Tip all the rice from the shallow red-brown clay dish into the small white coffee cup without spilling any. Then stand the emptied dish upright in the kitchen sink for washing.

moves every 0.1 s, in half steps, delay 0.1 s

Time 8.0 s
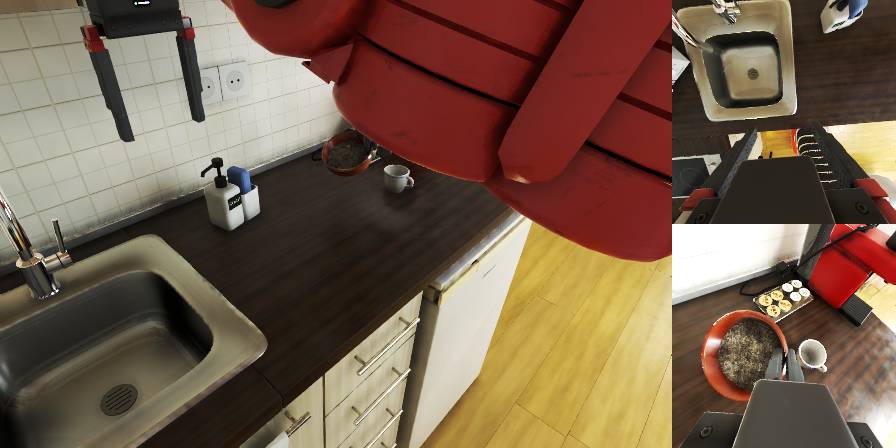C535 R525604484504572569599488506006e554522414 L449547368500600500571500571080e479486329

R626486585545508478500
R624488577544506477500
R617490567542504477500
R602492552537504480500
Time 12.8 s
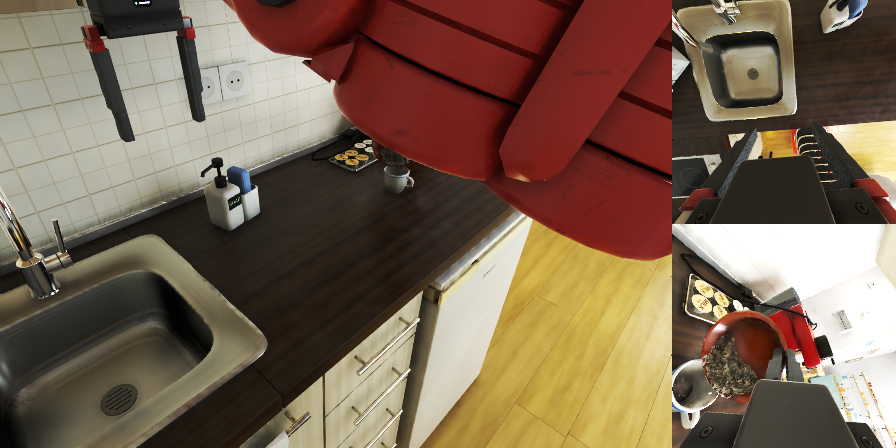C535 R547596504505523597551416517006e569542416 L449547368500600500571500571080e479486329

R492492498499494485500
R492492498499494485500
R491492496499494485500e496500500
R493494495500494484500e502506499
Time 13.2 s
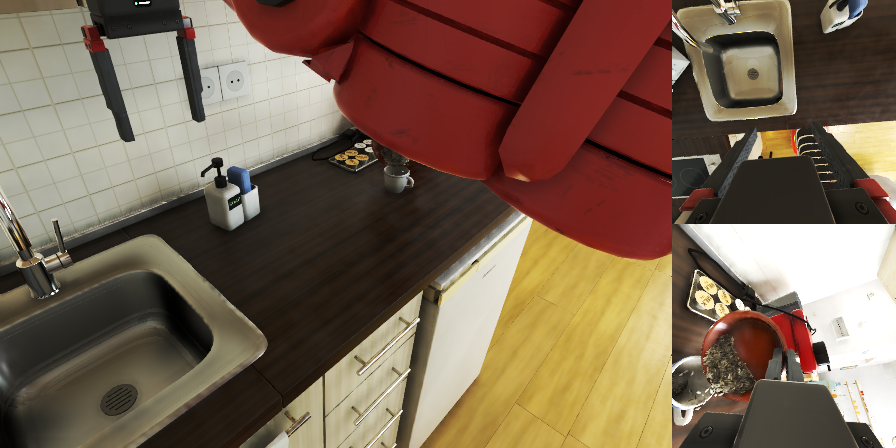C535 R546595504504523597543412519006e568540417 L449547368500600500571500571080e479486329

R493496495500494484500e502508499
R491494496500494484500e496508500
R492494498499494485500
R491492496500494487500
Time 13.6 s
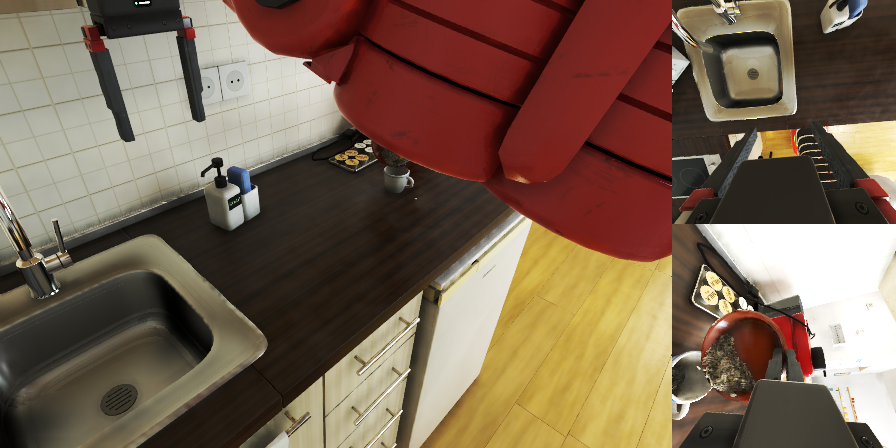C535 R544595503503523597534408521006e568541416 L449547368500600500571500571080e479486329

R491494496500496487500
R493494495500496484500
R493496495500496484500e493508499
R493494495500494484500e502506499
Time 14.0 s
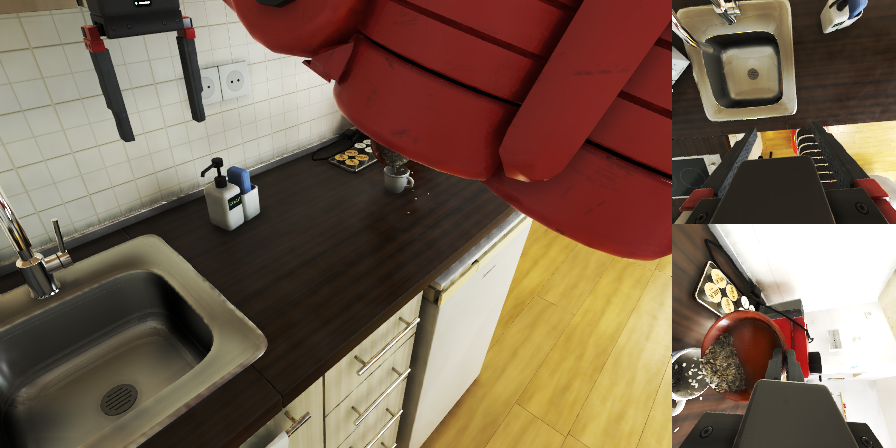C535 R543595503502523597526406522006e566540416 L449547368500600500571500571080e479486329

R493494495500494484500e502508499
R493494495500494484500e497504499
R491494496501496486500e493504499
hold
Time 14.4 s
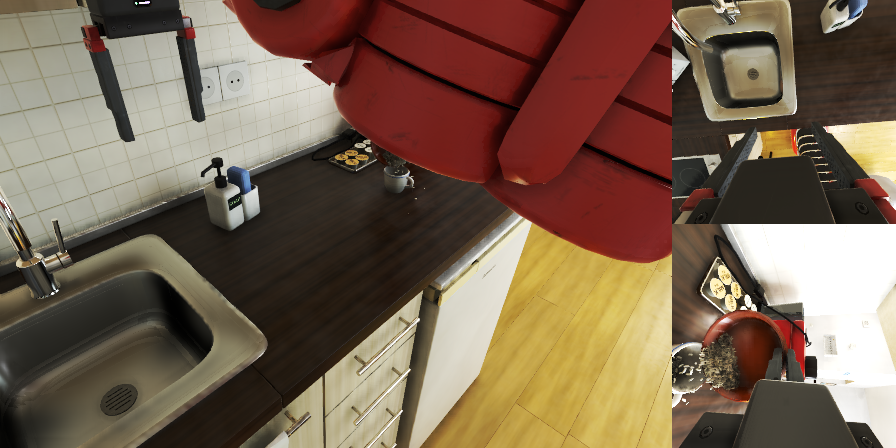C535 R541594503501523597516404523006e566540416 L449547368500600500571500571080e479486329

R496496497500498496500
hold
hold
hold
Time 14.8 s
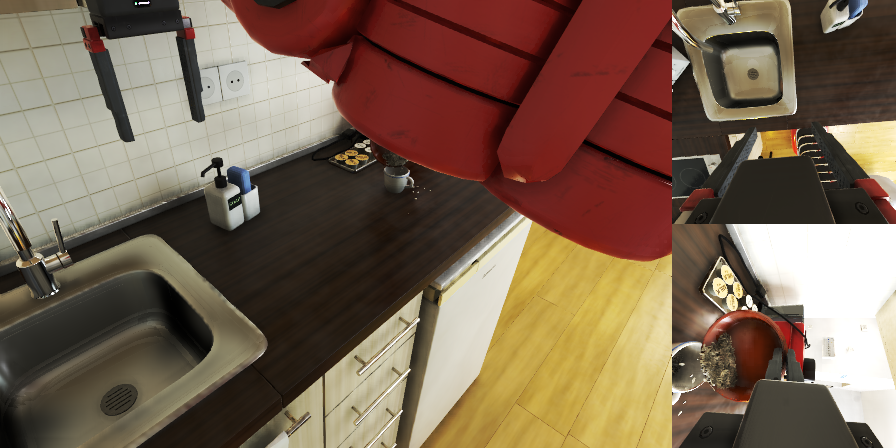C535 R540594503501523597513404523006e565540415 L449547368500600500571500571080e479486329

hold
hold
R498496496502500495500
R495496496501498488500
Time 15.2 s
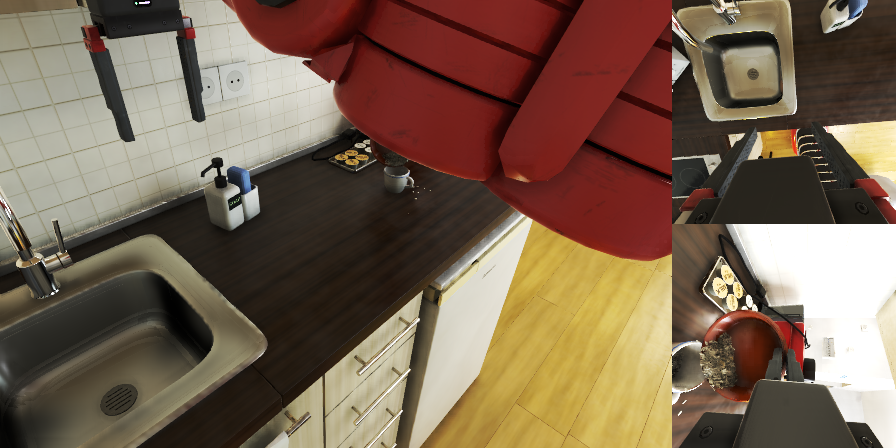C535 R540594503501523597513404523006e566540416 L449547368500600500571500571080e479486329

R493496495501496486500
R493494495500496484500e497504499
R494496494500496484500e502508499
R494496494500496484500e499510498
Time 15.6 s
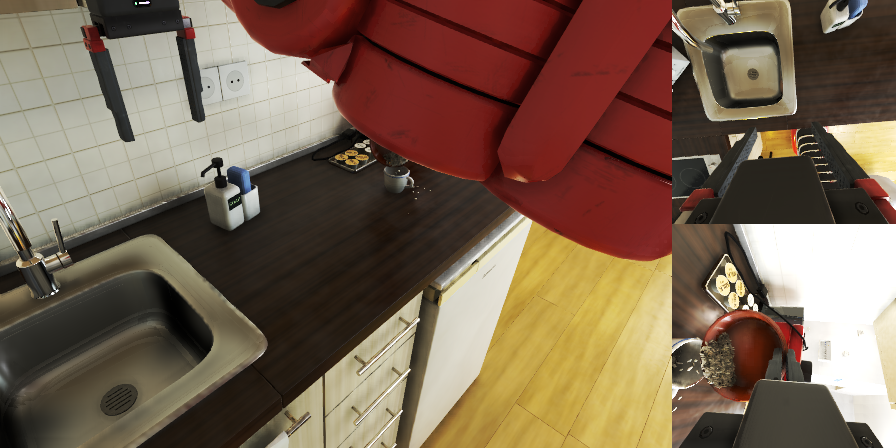C535 R539594502501523597505403523006e564540415 L449547368500600500571500571080e479486329

R494496497501496486500e496508500
R494494497501496486500
R491494496500496484500
R493496495500496484500
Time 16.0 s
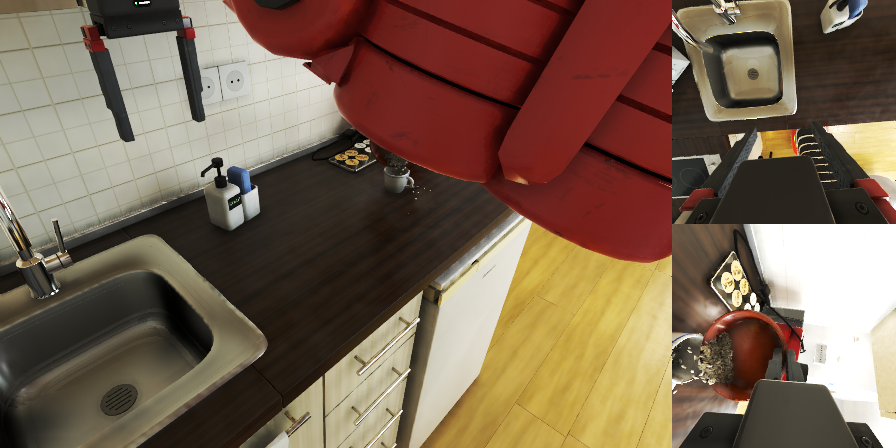C535 R538594502501523597496403523006e564541415 L449547368500600500571500571080e478486329

R492498493500496484500
R494498492503498485500
R494498492503498485500
R494496494503498485500
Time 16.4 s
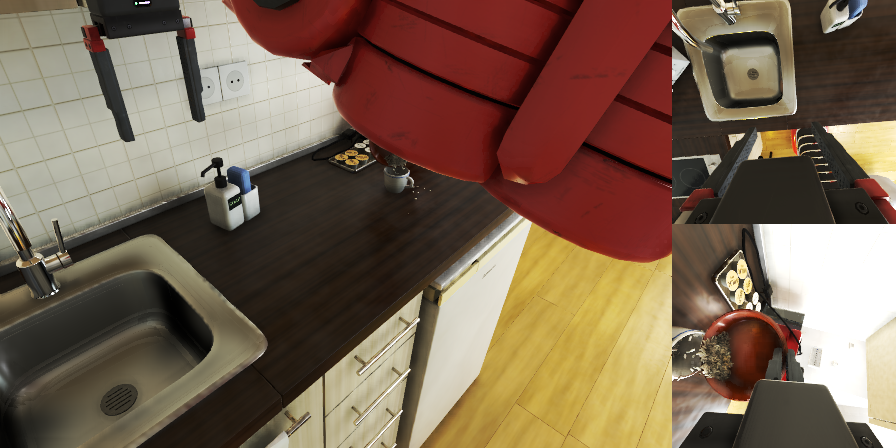C535 R536595501501522597487403522006e562541414 L449547368500600500571500571080e479486330

R494496492503498485500
R494496492503498485500
R494498492503498485500
R496498493503498485500
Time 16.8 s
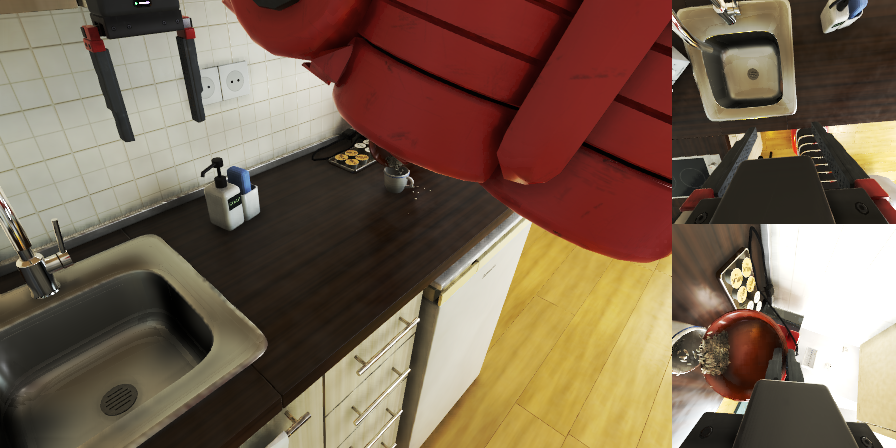C535 R535595500502521598479404521006e560542413 L449547368500600500571500571080e479486329

R496498493504496486500
R495496491504496486500
R494496494503498485500
R494498492503498485500
